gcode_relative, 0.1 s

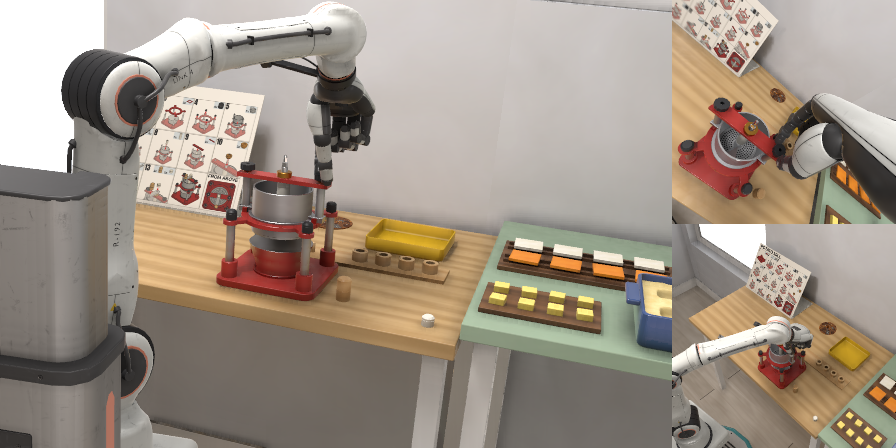R 553 -211 220, 0 0 -100, 100 0 0, 6, tips 10 46 177, 31 84 178, 10 63 99, -14 59 88, -31 58 79. Base. Camera -944 -441 596, 95 13 -30, 16 -98 8

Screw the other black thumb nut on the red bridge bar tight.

G91 G1 X0.0 Y0.0 Z0.0 A0.0 B0.0 C0.0 S0.0
M100 (thumb) 1.7 0.3 -0.2
M100 (index) -1.6 0.4 0.4
